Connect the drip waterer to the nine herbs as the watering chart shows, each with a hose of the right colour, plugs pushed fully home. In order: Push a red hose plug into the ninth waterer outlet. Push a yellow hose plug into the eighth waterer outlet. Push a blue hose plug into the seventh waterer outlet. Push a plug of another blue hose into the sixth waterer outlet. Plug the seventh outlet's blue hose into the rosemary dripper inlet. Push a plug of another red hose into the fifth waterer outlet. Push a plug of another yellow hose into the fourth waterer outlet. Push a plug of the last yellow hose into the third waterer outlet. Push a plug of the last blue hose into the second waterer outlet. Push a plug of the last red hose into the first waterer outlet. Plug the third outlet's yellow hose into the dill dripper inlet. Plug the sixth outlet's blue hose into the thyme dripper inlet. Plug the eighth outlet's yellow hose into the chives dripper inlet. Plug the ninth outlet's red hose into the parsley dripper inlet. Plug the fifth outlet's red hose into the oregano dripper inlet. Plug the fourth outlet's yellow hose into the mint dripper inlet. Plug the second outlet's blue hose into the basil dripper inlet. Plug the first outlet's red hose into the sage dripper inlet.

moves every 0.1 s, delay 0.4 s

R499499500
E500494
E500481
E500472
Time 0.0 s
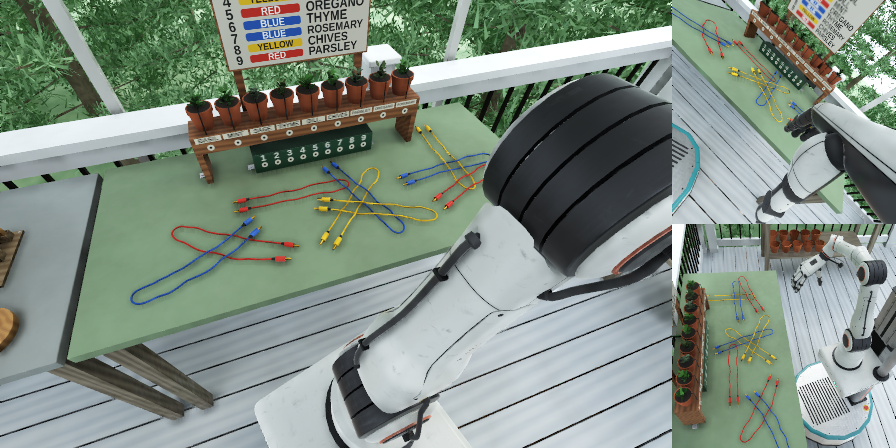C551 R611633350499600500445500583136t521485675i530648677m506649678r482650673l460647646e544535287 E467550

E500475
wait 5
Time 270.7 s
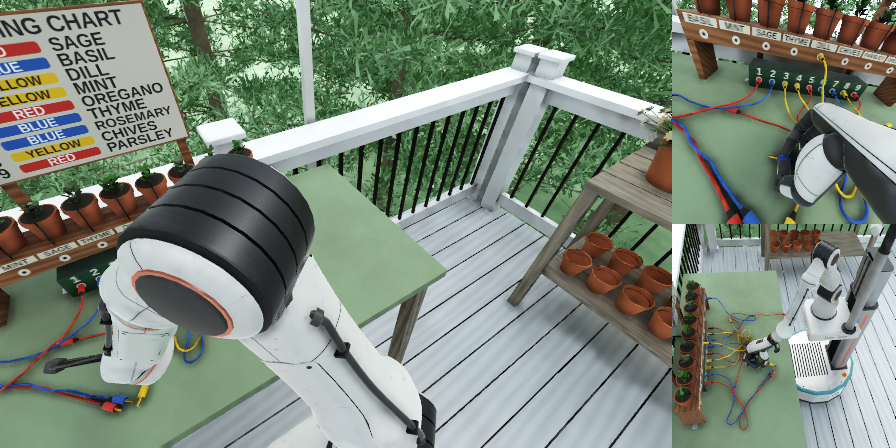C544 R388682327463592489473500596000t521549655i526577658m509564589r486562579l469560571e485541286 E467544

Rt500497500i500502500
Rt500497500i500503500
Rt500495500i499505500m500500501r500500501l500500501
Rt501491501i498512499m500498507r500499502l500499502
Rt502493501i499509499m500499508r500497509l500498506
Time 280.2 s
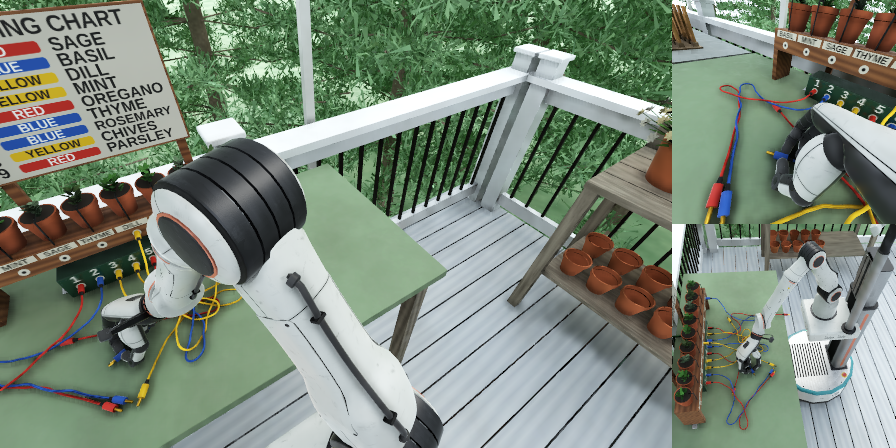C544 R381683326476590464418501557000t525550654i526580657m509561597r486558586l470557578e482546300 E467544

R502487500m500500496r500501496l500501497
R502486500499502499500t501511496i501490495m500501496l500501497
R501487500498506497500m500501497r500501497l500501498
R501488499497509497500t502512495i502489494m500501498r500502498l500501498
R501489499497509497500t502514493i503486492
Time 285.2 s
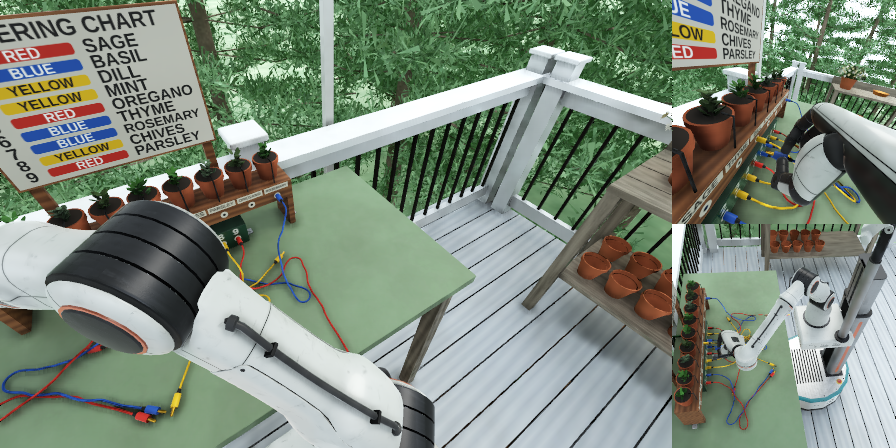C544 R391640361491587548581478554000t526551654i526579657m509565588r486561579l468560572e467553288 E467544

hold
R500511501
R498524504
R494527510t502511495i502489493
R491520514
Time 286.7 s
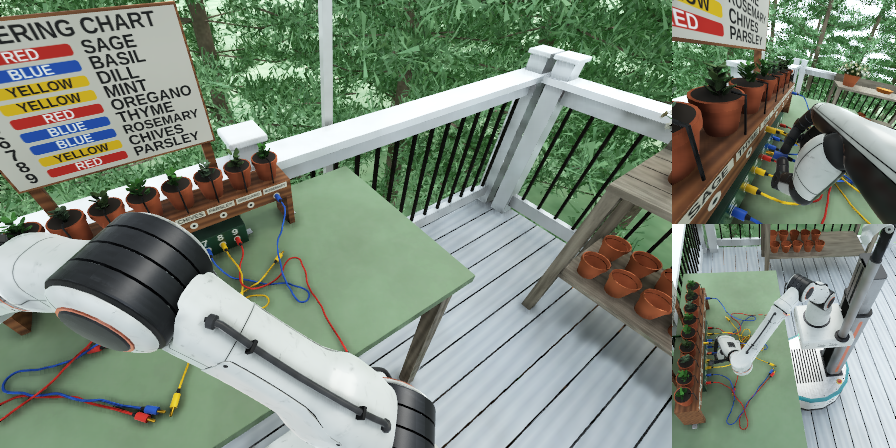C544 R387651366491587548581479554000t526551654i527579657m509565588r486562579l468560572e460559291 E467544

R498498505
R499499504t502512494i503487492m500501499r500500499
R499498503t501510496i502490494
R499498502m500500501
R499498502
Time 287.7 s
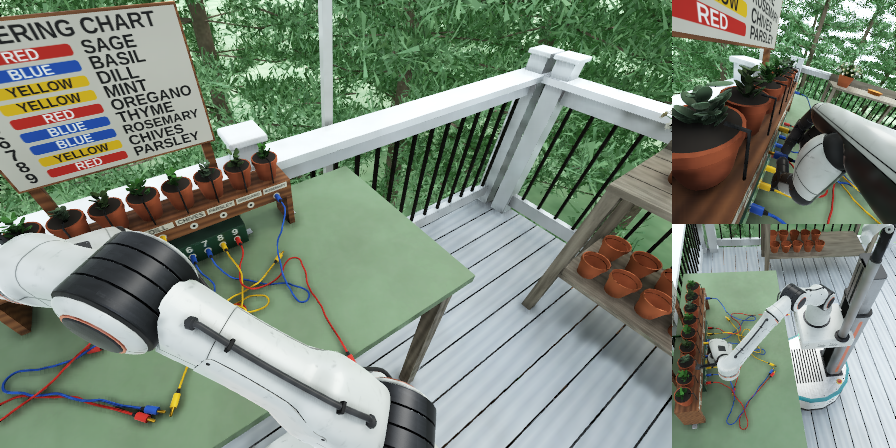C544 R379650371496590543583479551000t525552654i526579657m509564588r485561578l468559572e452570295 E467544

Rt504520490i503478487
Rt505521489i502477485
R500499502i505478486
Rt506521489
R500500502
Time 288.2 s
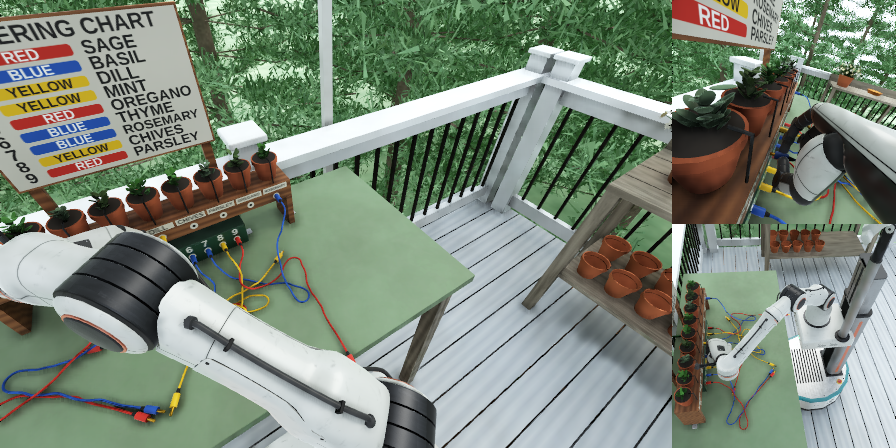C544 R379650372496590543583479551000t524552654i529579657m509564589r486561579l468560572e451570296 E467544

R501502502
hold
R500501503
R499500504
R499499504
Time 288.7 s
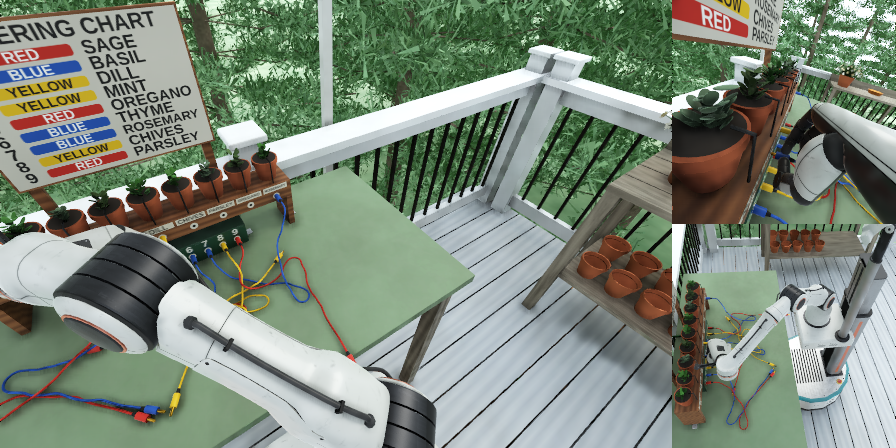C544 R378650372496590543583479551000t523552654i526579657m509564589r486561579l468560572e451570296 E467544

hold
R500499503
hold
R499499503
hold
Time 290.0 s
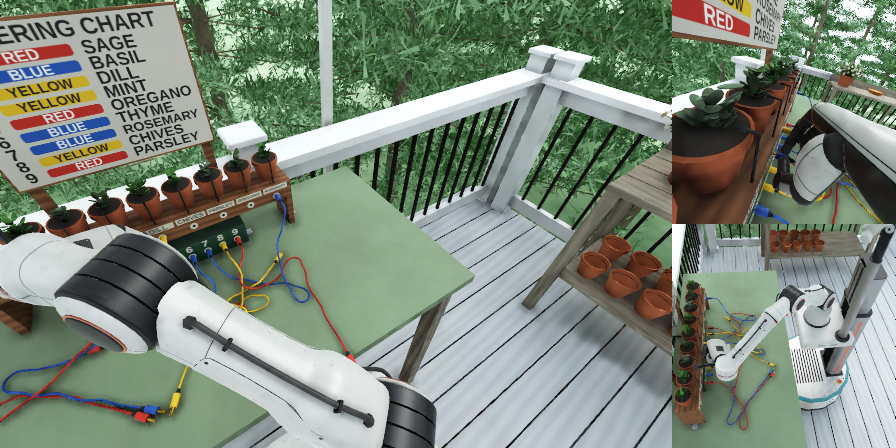C544 R378651373496590543583479551000t524552654i526579657m509564589r486561579l468560572e451571296 E467544

R510499489504497502500i499503499
R510499489504497502500t501499500i500504500m500499505r500498503l501498503
R507499493502498502500i500502500m500498510r500496505l501498505
Rm500497511r500497509l501498508
Rm499500508r500500506l501498506
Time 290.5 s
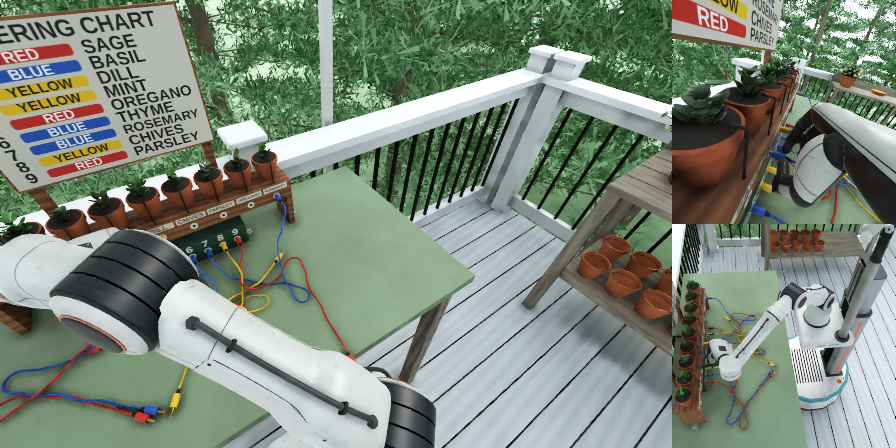C544 R380651370494589546582478553004t523548654i525583656m509564589r486561579l468560572e453568294 E467544

Rm500499504r500500504l500500504
R502499499m500500503r500500503l500500502
Rm500500503r500500503l501500502
Rr500500503l501499503
hold
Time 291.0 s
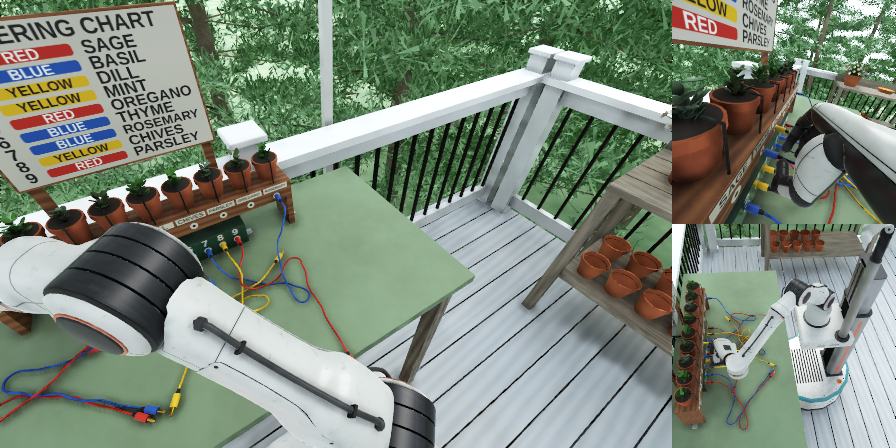C544 R381651368491587548581479554005t524548654i525586656m509562602r486558589l469556580e456563292 E467544

Rt500502500i500497500r500499502
Rt500505500i500495500
hold
Ri501495500
Rt500502500i501495500
Rt500502500i501495500
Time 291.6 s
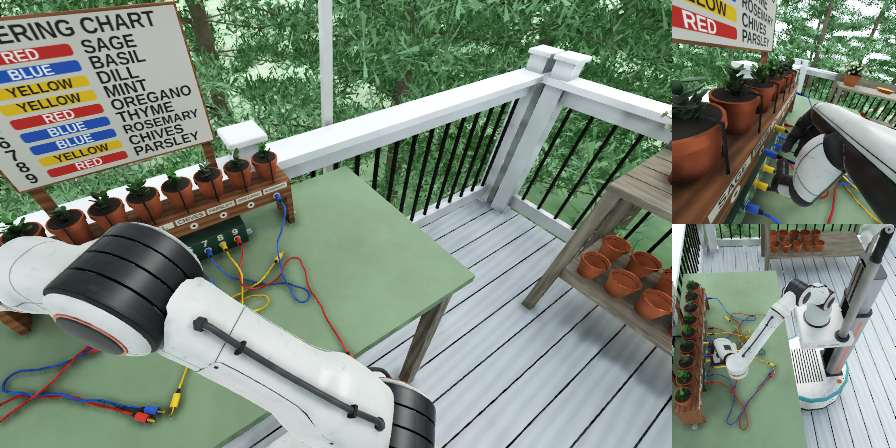C544 R381651368491587548581479554003t524549654i525585657m509561605r486557593l470555584e456563292 E467544

Rt500503501i500495500
Rt500504501i500496500
R501499500t500504500i500495499
R500499502t500502499i500497499
R499499504t501504497i501494497m500501498r500500498l501500498
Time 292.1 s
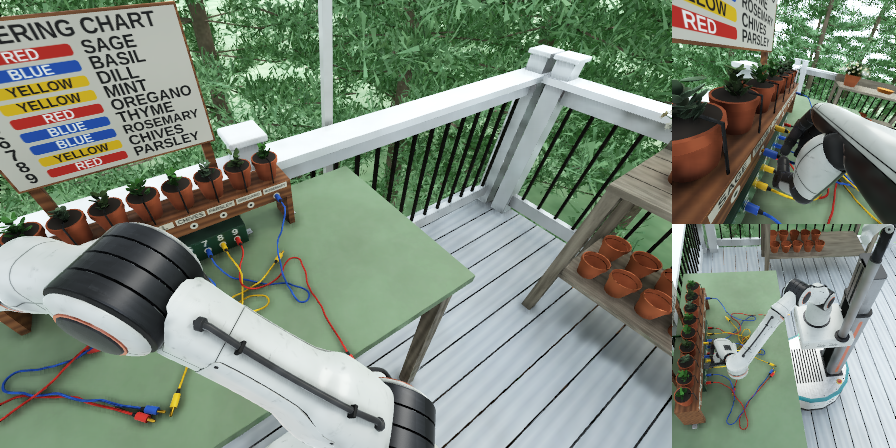C544 R381651368491587548581479554000t524554654i527577657m509561605r486557594l470555584e456563292 E467544

R498498506t501505497m500500496r500500496l501501497
R497498507t502506497m500500496r500500496l501501496
R495498509i501493496m500500496r500500496l500500496
R494498511t502507497i501492496m500500496r500501496l500501497
R494497512i502491496m500500496r500501497l500501497
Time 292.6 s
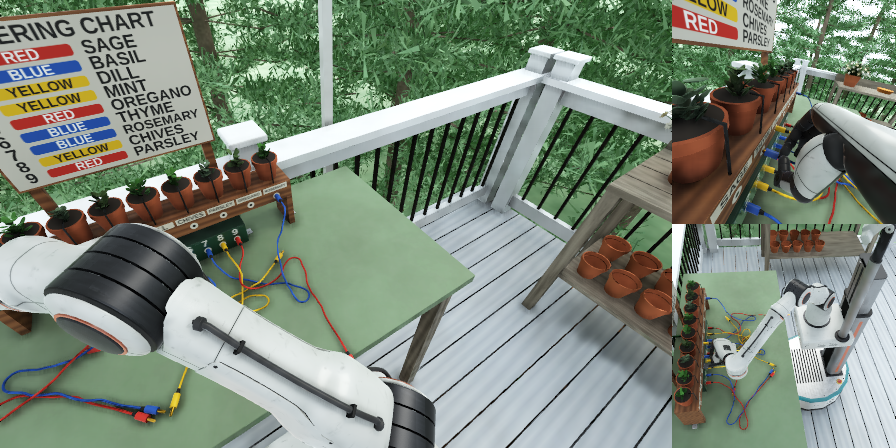C544 R381650369491587548581479554000t523555655i526576658m509562604r486557593l470555584e456564292 E467544

R493497512t503508496i502491495m500500496r500501497
hold
Rt502509496i502489495m500501497r499501497l500501498
R496498509
Rt503511495i503488494m500501498r500502498l500501498
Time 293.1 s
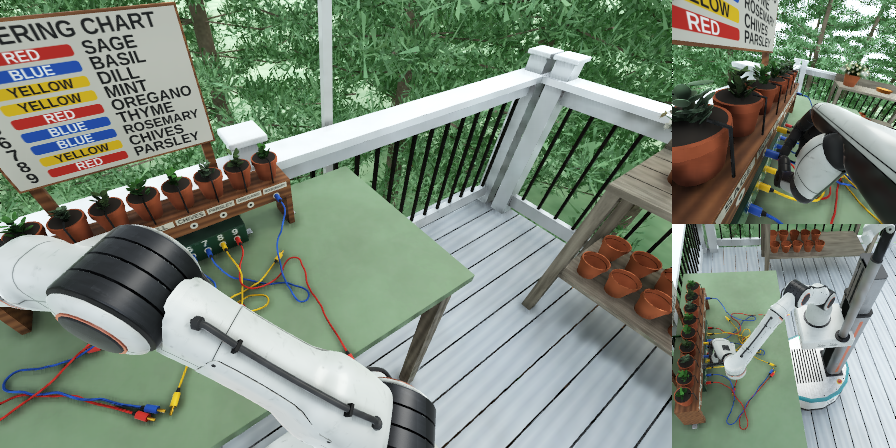C544 R380650370491587548582479554000t523555655i526576657m509562597r486558586l470557578e454565294 E467544

hold
Ri502487493m500501498r500502498l501500498
R495498509t502512495l500500499
R498498504t502507496i501492495m500499502r500499501l501499501
R501499500t502499499i500502498m500498506r500499503l500499504
R502499499t501492500i499509499m499498511r500499507l501497509
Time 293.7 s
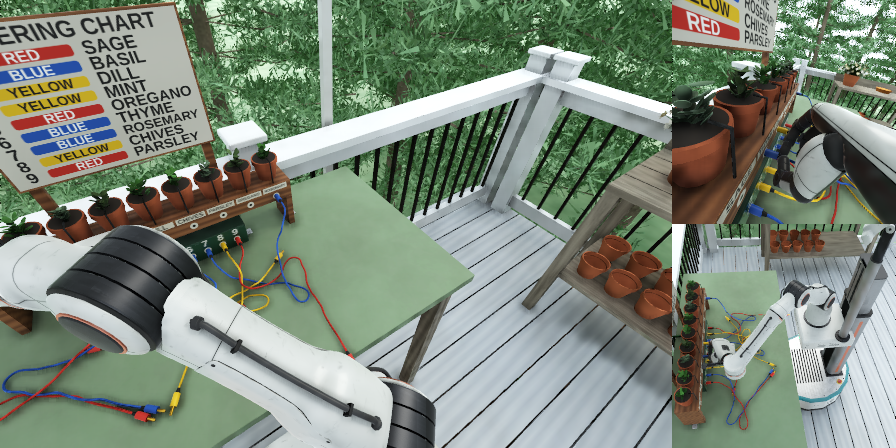C544 R380650371491587548582479553000t524555655i528576658m509563592r486560582l469559574e454566294 E467544

R502499499t501492501i499510500m499500507r500499505
R505501496i499507501m499501505r500499503l501499506
R507502494t500498500m500500503r500500503
Rm500500503r500500503
R502499498m500500503r500500503
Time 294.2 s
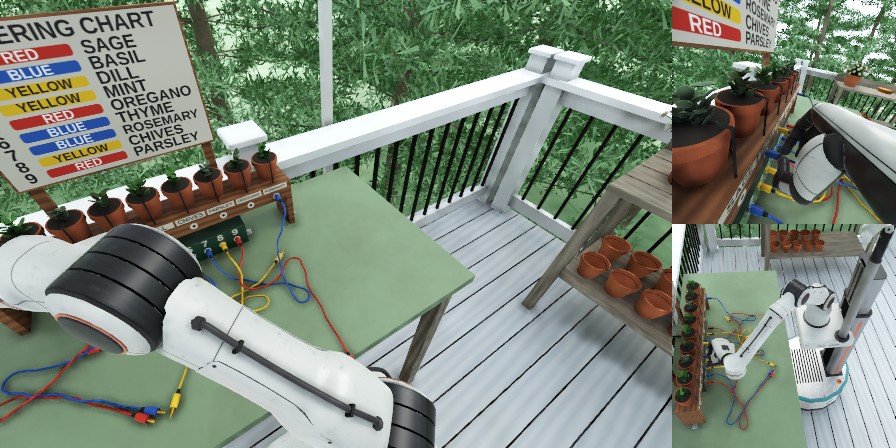C544 R380650370491587548581479554000t524551654i526582656m509561600r486559587l469556581e455565293 E467544

hold
Rm500500501r500499502
Rt500503500i500497500
Rt500505500i500495500
Ri500495500
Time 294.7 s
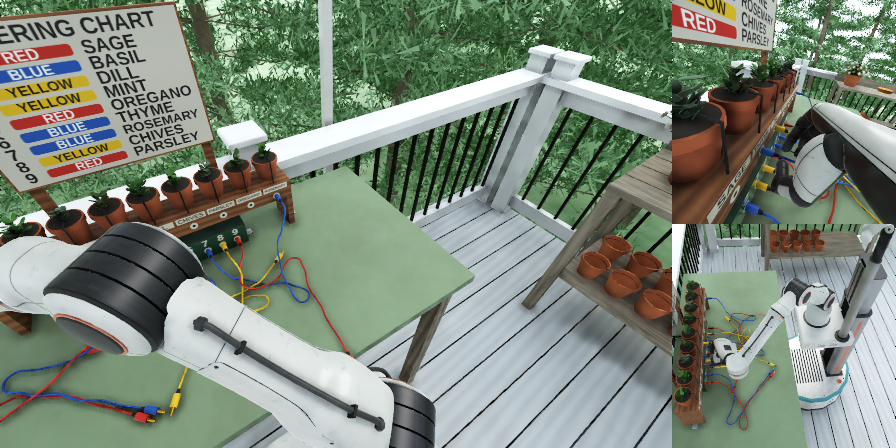C544 R382651368491587548581479554006t524547655i525587657m509562605r486558592l470556584e456563292 E467544

Rt500503500i501494500
Rt500503500i501494499
Rt500503500i501494499
Rt500503500i500495500
Rt500504500i500495500
Rt500504500i500495499
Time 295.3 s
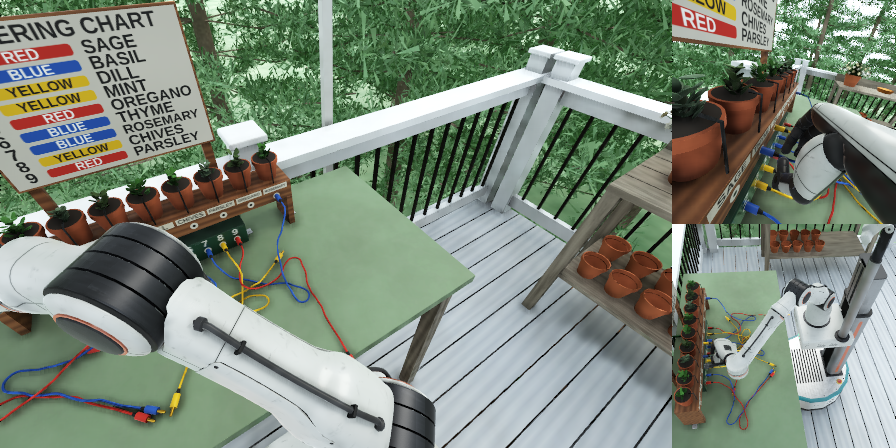C544 R382651368491587548581479554000t524552655i526581657m509562605r486557593l470556584e456564292 E467544

Rt500505499i501494498
Rt501503498i501496498
Rt501507496i502492496m500500497r500500498l500500498
Rt501511494i502489493m500499495r500500496l501500496
Rt501513494i502488493m500500495r500500496
Rm500500495r499500496l501501496
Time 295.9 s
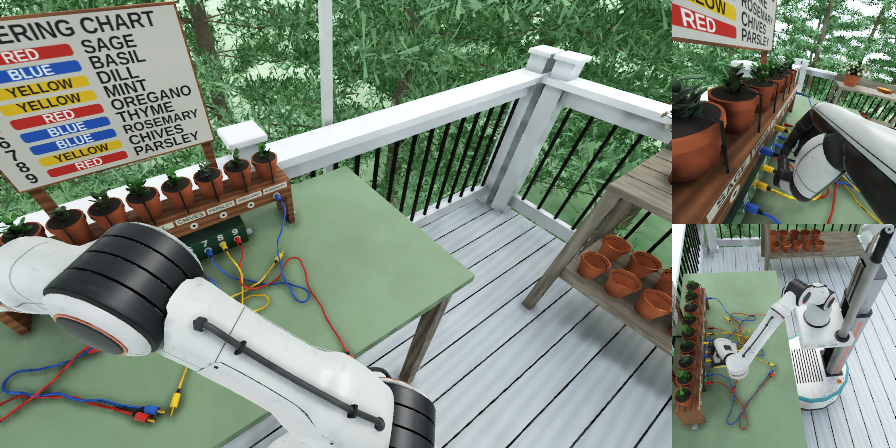C544 R382651368491587548581479554000t524555656i526575658m509561605r486557593l470556584e456563292 E467544

R500499502t501512494m500500495r499500496l501501496
R499499504m500500496r500501496
R498498506m500500496r500501496l500501497
R496497507t501510495i502491495m500500496r500501496l500501497
R495498509501499500500t500507497i501493497m500501497r499501497
R495498511t501504498i501495498m500501500r499502500l500501500
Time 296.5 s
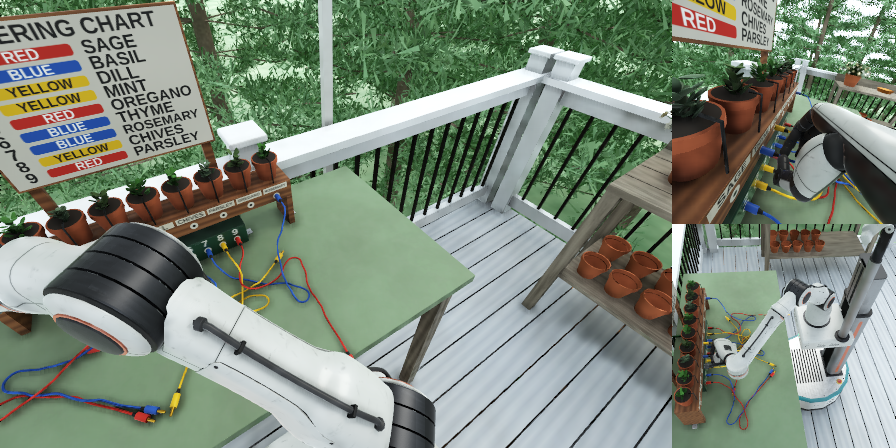C544 R381651368491587548581479554000t525556655i527574657m509561597r486557587l470556579e456564292 E467544

R495498512m500501503r500501503l500500502
R495499511m500500505r500500504l501499503
R495499509l501499503
hold
Rt506506498i501493497l501500500
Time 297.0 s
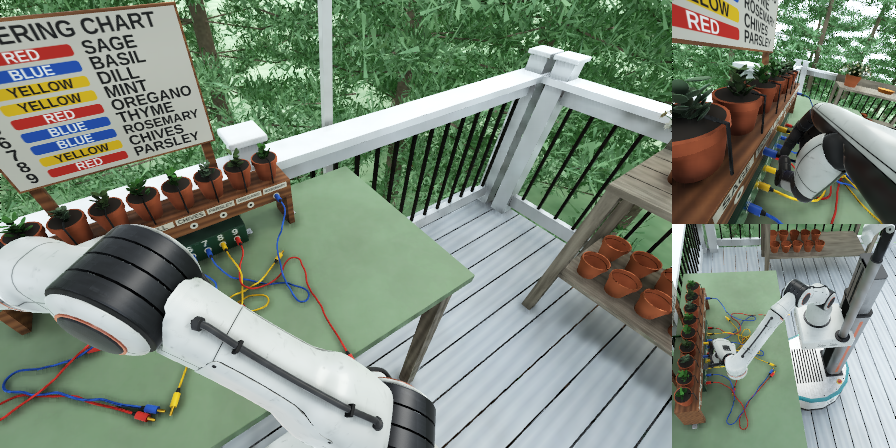C544 R380651370491587548581478554000t522557655i526575657m509562592r486558582l469558575e455565293 E467544

R495498509
Rt506508497i501492496m500500499r500500498l500500499
hold
R496498508m500500498r500501498l500500498
R499498504t506503498i501497497m500500501r500500501l501500501
R502499499t506495500i500507499m500500503r500500504l501498504
R502499498t505489501i499513500r500500506l501497505
R502495499t504489501i498513501m499500503r500501505l501498504
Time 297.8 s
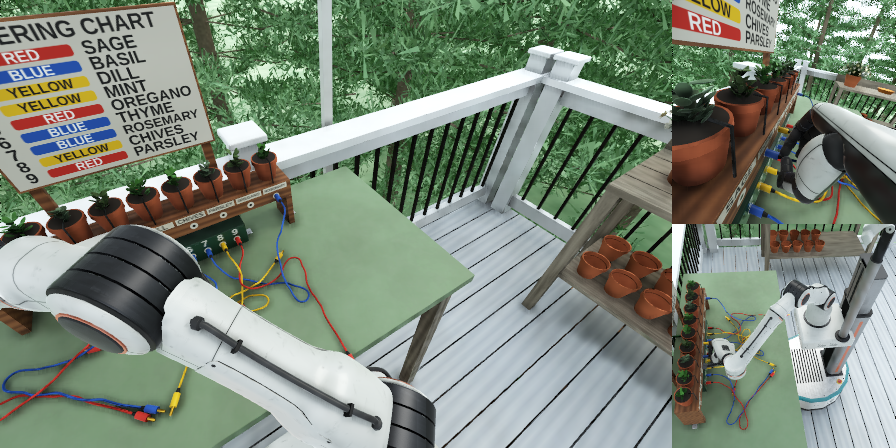C544 R380651371491587548581478554000t519556654i526575657m509562596r486558585l469557578e454565294 E467544

R504480496499502500500m499500503r500500503
R509465492499504501500m500500503r500499502l500501502
R522466489498505502500m500500503r500499502
R536478491498507502500t500501500m500500503l500501502
R544492500498508502500t500501500m500500503r500499501
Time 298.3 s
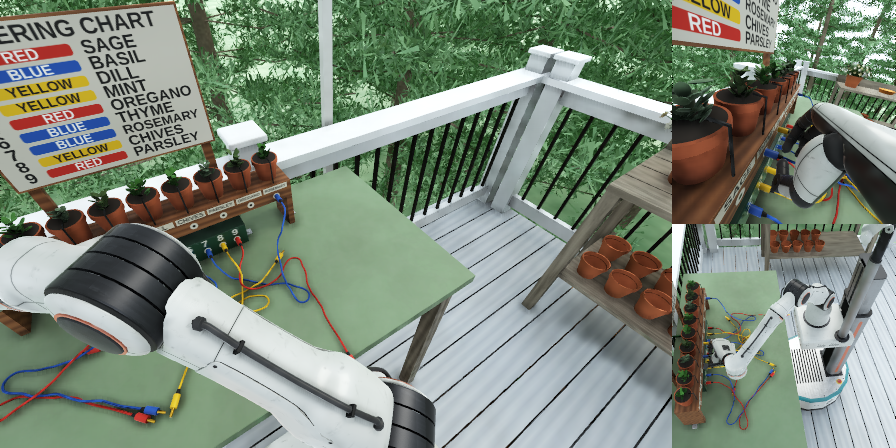C544 R381650370491587549581478555007t524546655i525587657m509562599r486559590l470554582e456564292 E467544

R549503509498509502500
R550506514498509502500m500500502
R550503515498508502500
R550500515499508502500
R550500515499509502500
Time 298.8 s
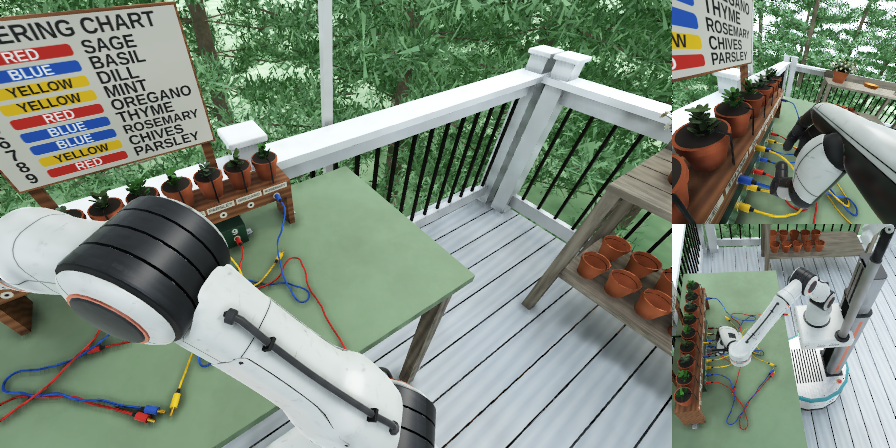C544 R392637366492588547586482548010t524544655i525590657m509562603r486558593l470555585e467553291 E467544

R550500514498509502500
R550502515498509502500
R548508515499508502500
R546517514499508502500
R540526511499509502500
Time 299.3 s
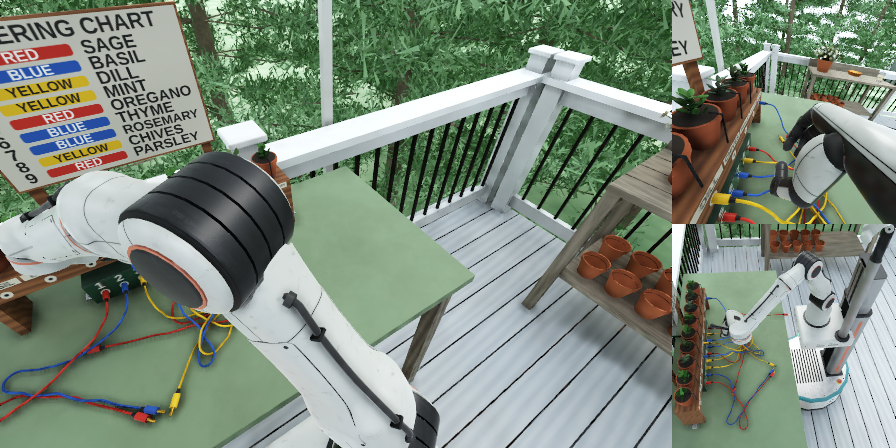C544 R421639375494589546594489533010t525544655i525590657m509561606r486557593l470555585e482544293 E467544

R535534510499509502500
R531539509500508502500
R529541508500508502500
R521543506499506502500
R514543503499505502500
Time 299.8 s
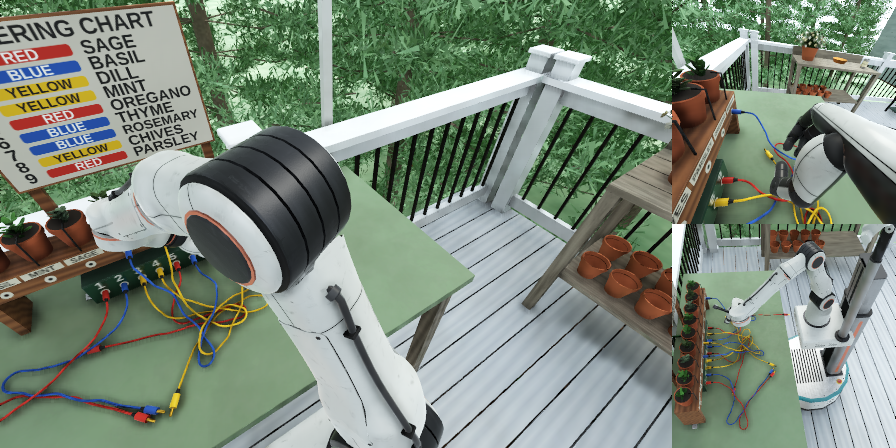C544 R446647383496590544598495518010t525544655i525590657m509561606r486557593l470555585e491541295 E467544

R507526501
hold
hold
hold
R490497502
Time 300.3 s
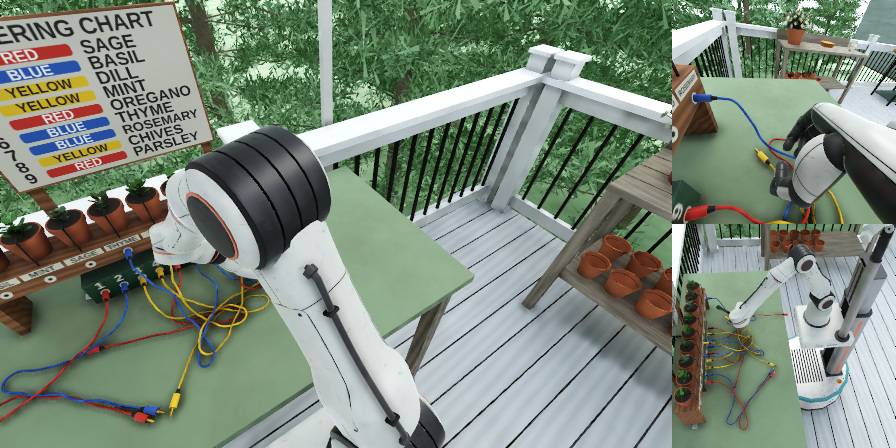C544 R459670387498590543600500505010t525544655i525590657m509561606r486557593l470555585e486545304 E467544

R480495505
R476494506
R476494506500501500500
R477494506
R479495506
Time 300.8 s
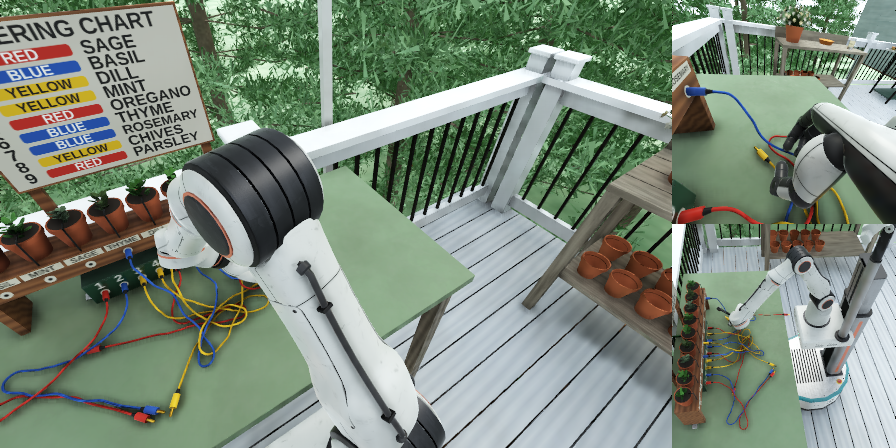C544 R457672388498590543600500505010t525544655i525590657m509561606r486557593l470555585e485546305 E467544

R487500504
R497506501
R501506499
R502503499
R503507500
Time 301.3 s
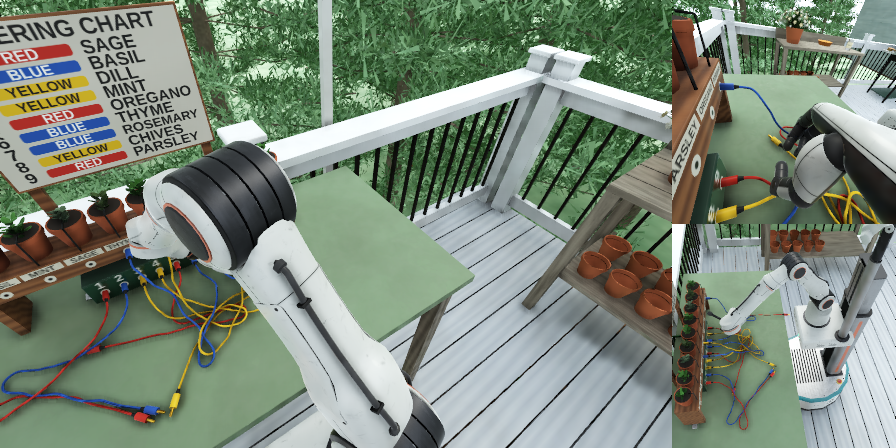C544 R444669391499590543600499503010t525544655i525590657m509561606r486557593l470555585e478551308 E467544

R506513500
R515512503
R523507506
R527504511
R526503514
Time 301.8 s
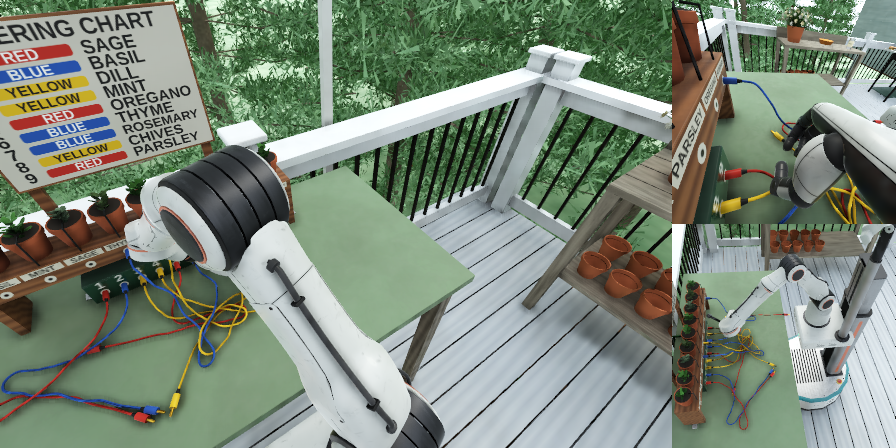C544 R443672391499590543600499504010t525544655i525590657m509561606r486557593l470555585e476553309 E467544

R524503512
R521504508
R514506504
R506507501
R502508499
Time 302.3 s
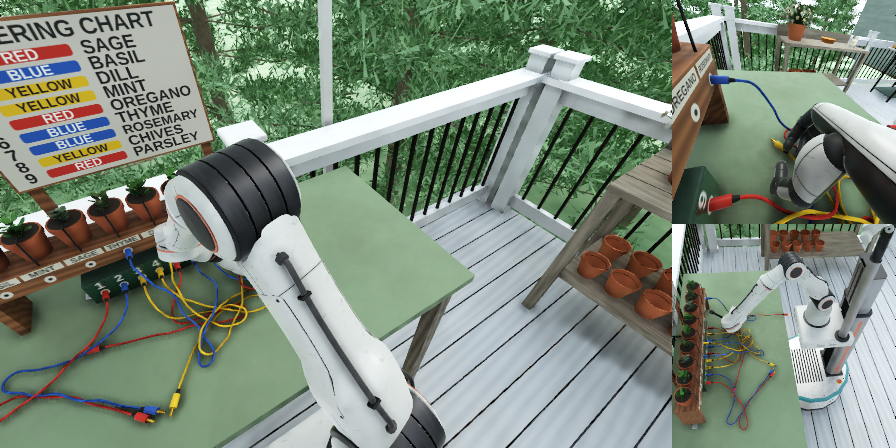C544 R453678395499590543600500504010t525544655i525590657m509561606r486557593l470555585e480552312 E467544

R501507499i500499499
hold
R500502499
hold
Ri500499501
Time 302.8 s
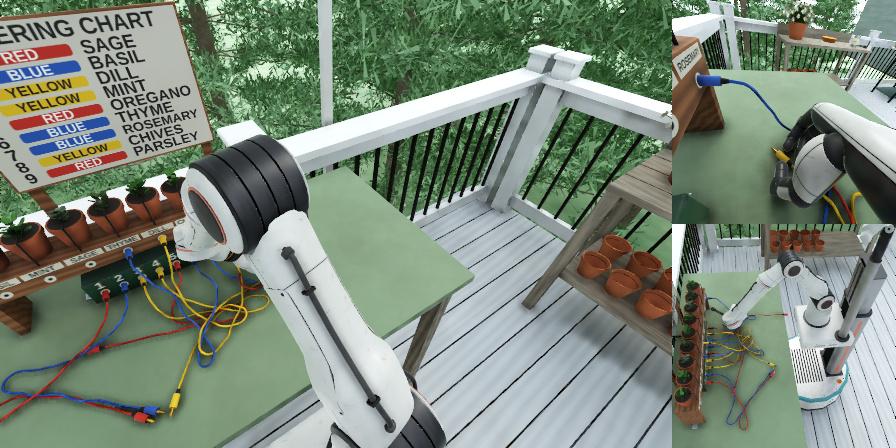C544 R460682399499590543600500504010t525544655i525590657m509561606r486557593l470555585e481552314 E467544

Rt500502500i500498501
Rt500505500i500496501
Ri500501501
Rt500503500
Rt500502500
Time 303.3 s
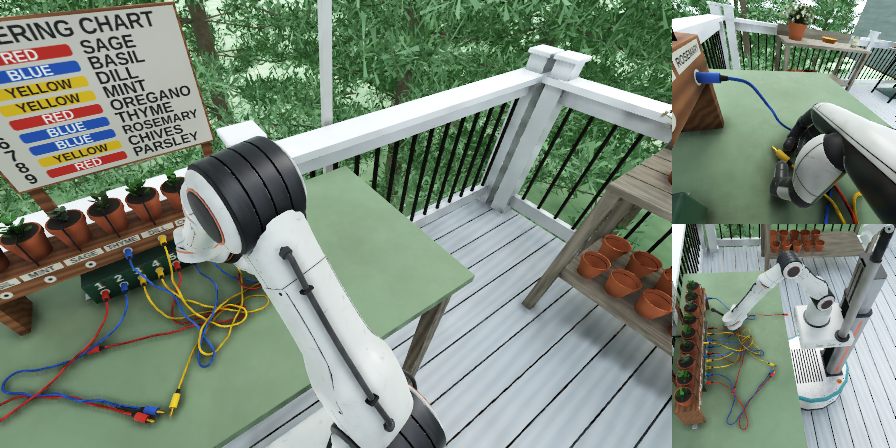C544 R460682399499590543600499504010t525544655i525589656m509562606r486557593l470555585e480553314 E467544

Rt500502500
Rt500503500i499500500
hold
Rt499503500
Rt500502500i500501501
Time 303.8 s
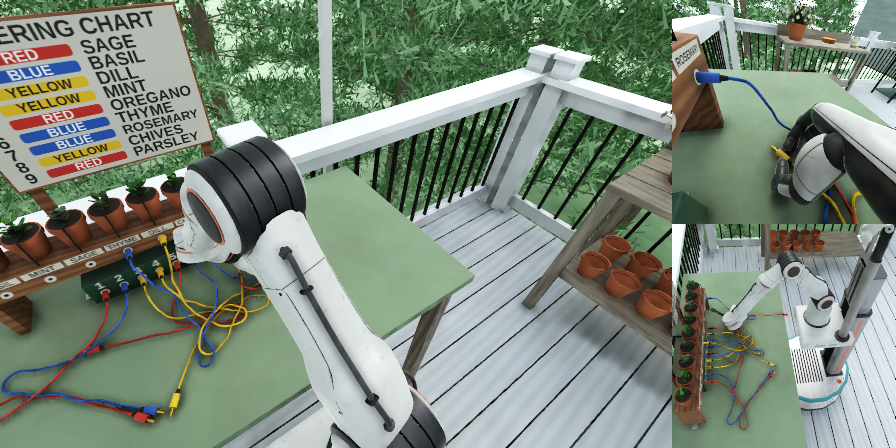C544 R460682398499590543600499504005t525549655i525590656m509562606r486557593l470555585e480553314 E467544

Rt500502500
Rt500502500
Rt500502500i499501501
Rt500502500
Rt500503500
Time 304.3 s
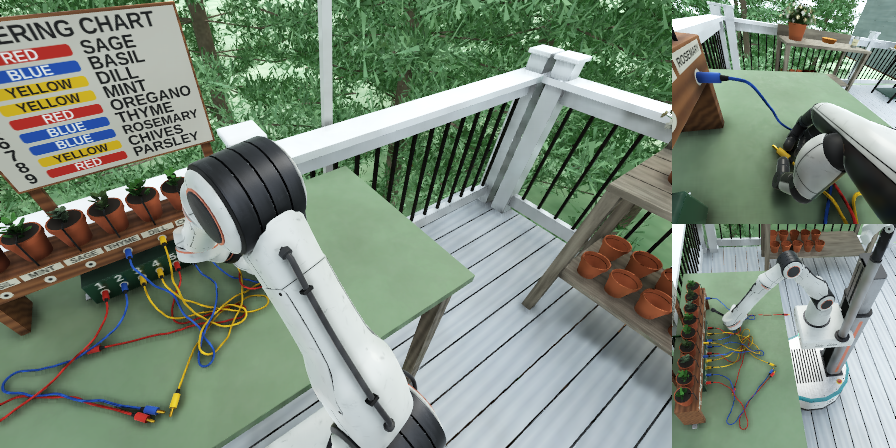C544 R460682399499590543600499504001t524553655i525590656m509562606r486557593l470555585e480553314 E467544

hold
Rt500503500
Rt500499499i500499500m500500499l501500499
Rt500501498i500496499m500500496r500501496l501500496
Rm500499495r500500496
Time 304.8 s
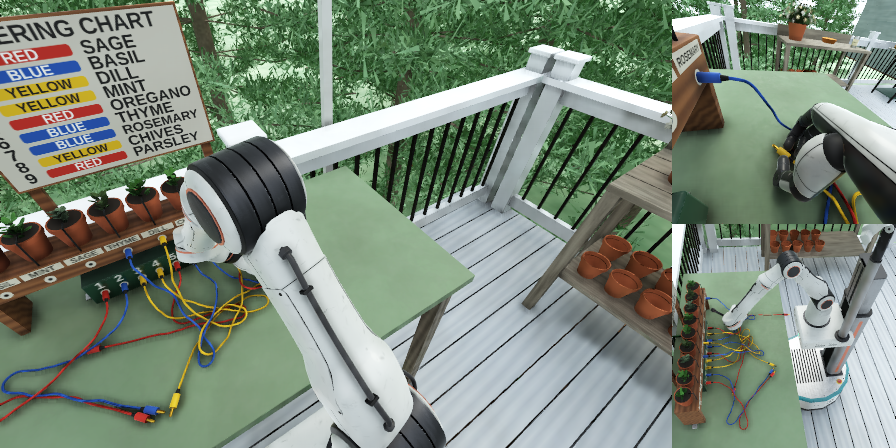C544 R460682399499590543600499504000t524555655i525590656m509562606r486557593l470555585e480553314 E467544

Rm500500495r500500496l501500496
Rm500500495r499500496l501501496
Rm500500496r499500496
Rm500500496r500501496l500501497
Rm500500496r500501496l500501497
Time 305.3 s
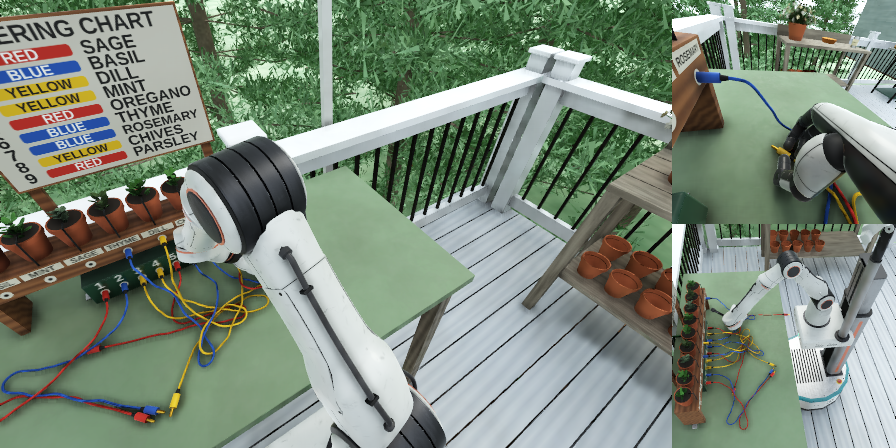C544 R460682399499590543600499504000t524557654i525589655m509561602r486557590l470556582e480553314 E467544

Rt500502499i500497499m500501497
Rt501506497i501493498m500501498r499502498l500501498
Rt502509496i502491497m500502498
Ri502491497m500501497r500502498l500501498
Rr500502498
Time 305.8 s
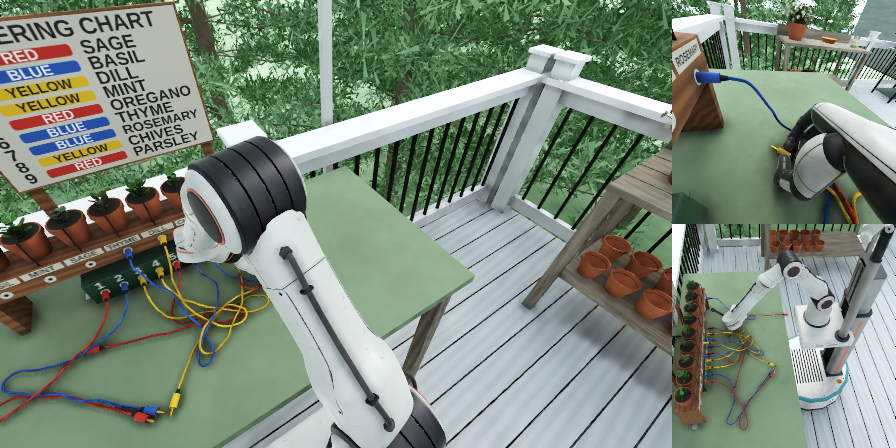C544 R460682399499590543600499504000t524558653i525588655m509562595r486558584l470557576e480553314 E467544

Ri501491497m500500498r500502498
Rt502509495l500501499
hold
hold
R500497500t503513493i502486494
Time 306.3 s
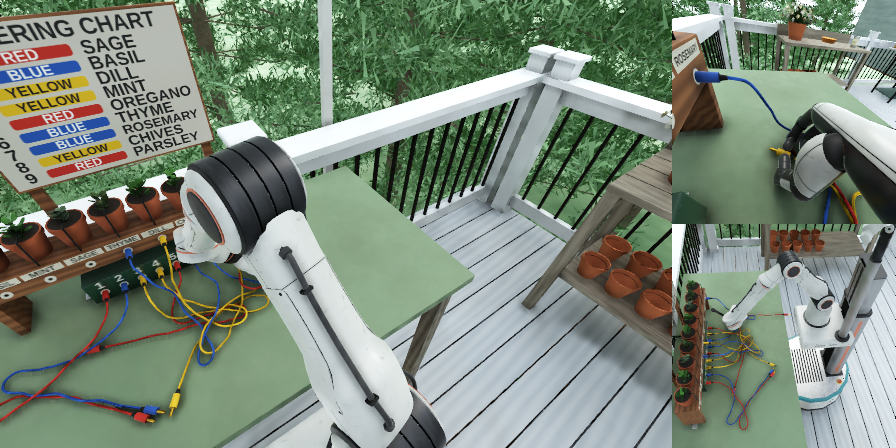C544 R460682398499590543600499504000t524558653i526587655m509563590r486560581l469559573e480553314 E467544

R499493500t503514492
R495491500t503514493r500500499
R490491499t502510495i502491496m500501499l501500499
R484494499t501506497i501494498r499501498
R483497499r499500499
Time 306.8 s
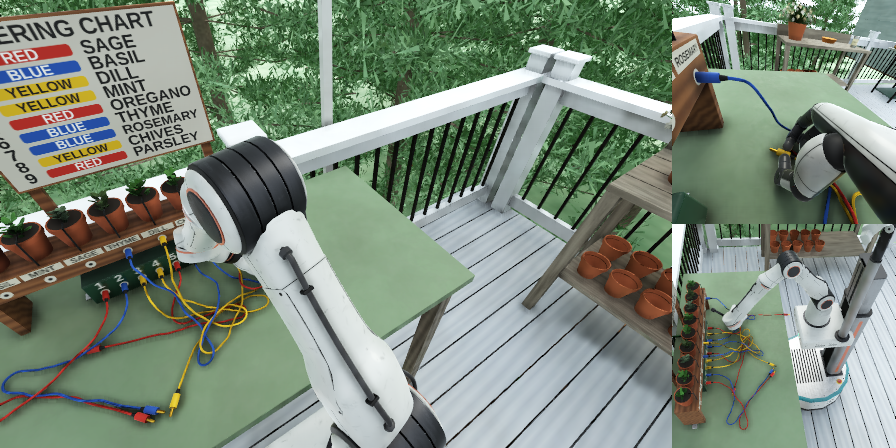C544 R460682398499590543600499504000t524558653i526587655m509564589r486561580l468560572e481553314 E467544

R489499499t502507497i501493497
Rt502509496i502491496
Ri501492497
Rt501507497i500494497
Rt501508496i501492496
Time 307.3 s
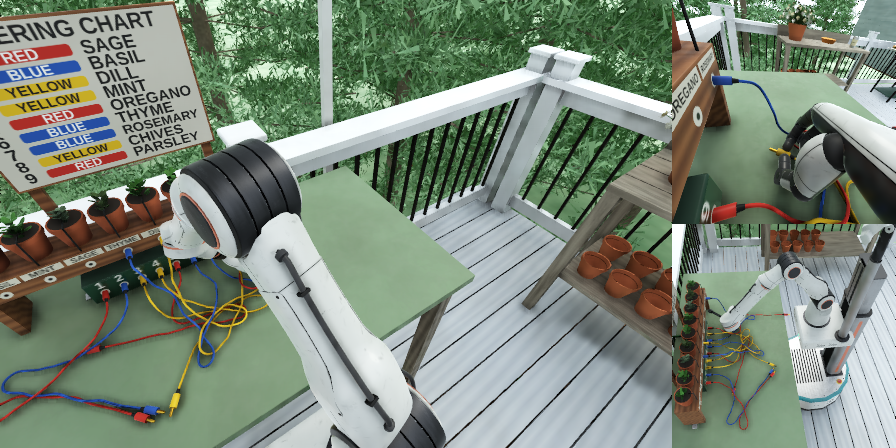C544 R454679398499590543600499504000t524558654i525586656m509564589r485562579l469560571e479553313 E467544

R501495500t502509495i502491496l500500501
R501490500
R501487499
R499485498500499500500l501500500
R489478488500497499500
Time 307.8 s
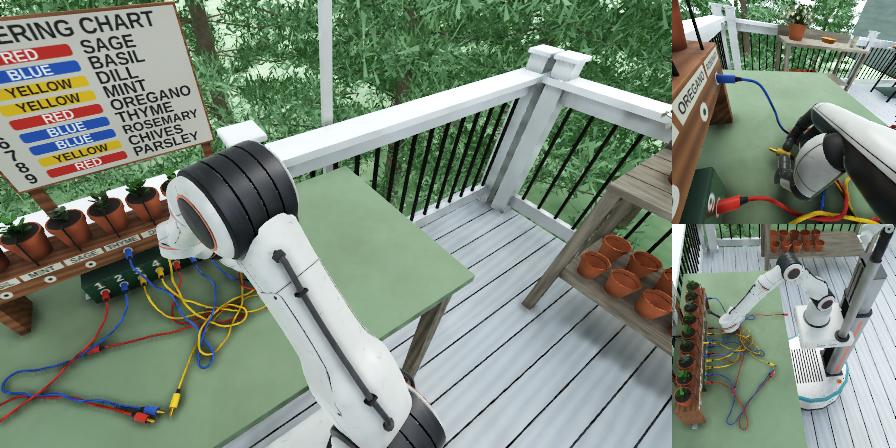C544 R453679398499590543600499504000t524559654i525586656m509564589r485561579l469560571e478554313 E467544

R479470478501495498500
R477461478501491496500t502512494i502488495
R481456484501487495500t502514492i502486493
R484452490501486495500t503516491i503484492
R485454492502486495500t503519489i503482490
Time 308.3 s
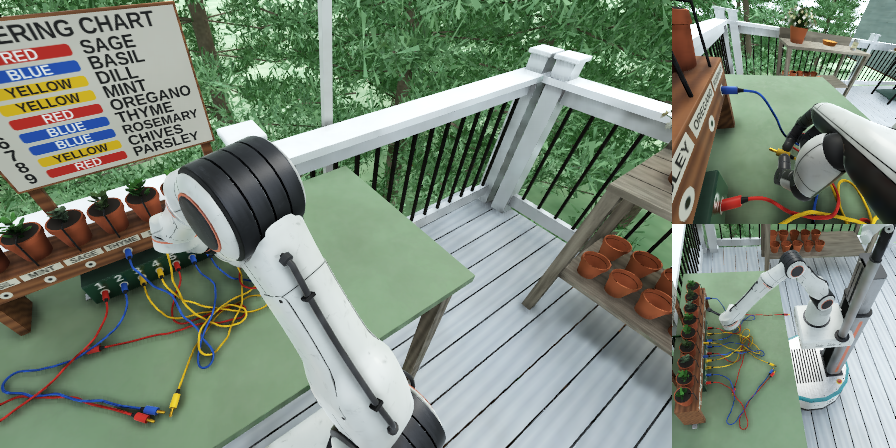C544 R452673397498590543600499505000t524559654i526586656m509564589r485561579l468560572e481550309 E467544

R477461490502486495500t504521488i503480489
R467471486503486495500t504522487i503479488
R460491485503486495500
R458509486503486495500
R463524498503488496500
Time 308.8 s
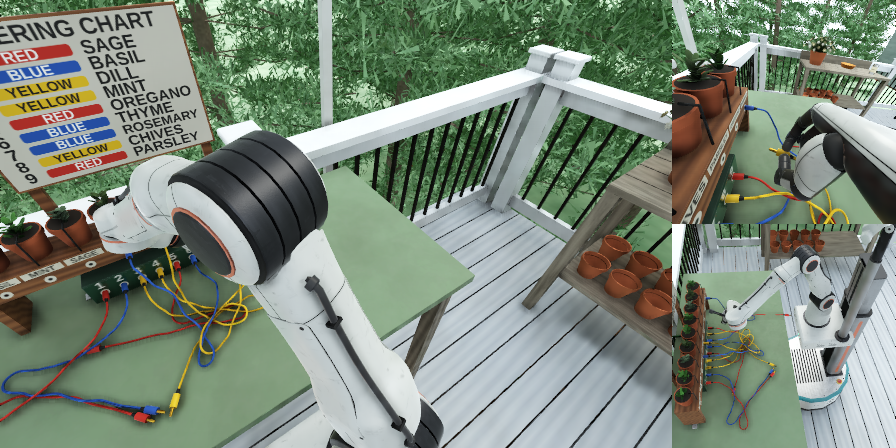C544 R441650389496590544596491526000t524559654i526586656m509564589r485561579l468560572e488543297 E467544

R472530510502491498500
R485521510501495500500
R496506504
hold
Rt504520488i504481489
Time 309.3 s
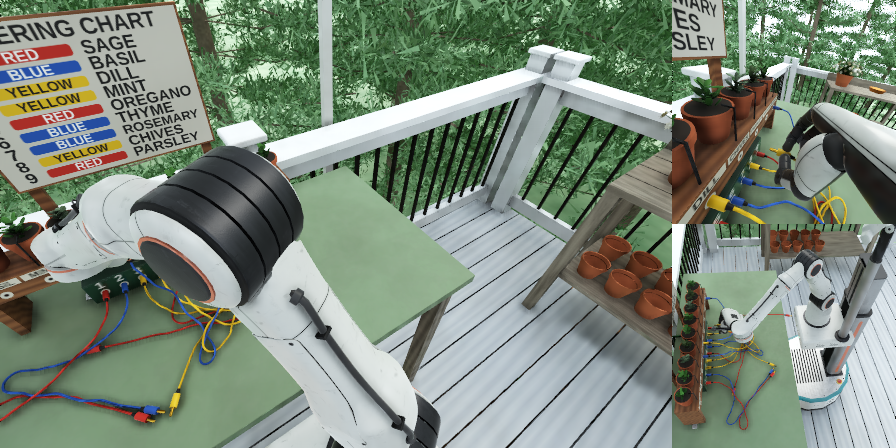C544 R419645382493588548584479551000t524559654i525586656m509564589r485561579l468560572e480545294 E467544

Rt503516491i503484492m500500499r500501499l501500499
R500500503498501499500t503511494i502488495m500501498r500502498l500501498
R498500507495504497500t503509495i502491495m500500499r500501499l500500499
R497500509494506497500l501500501
R497501509494506497500t502510495m500499501r500499501
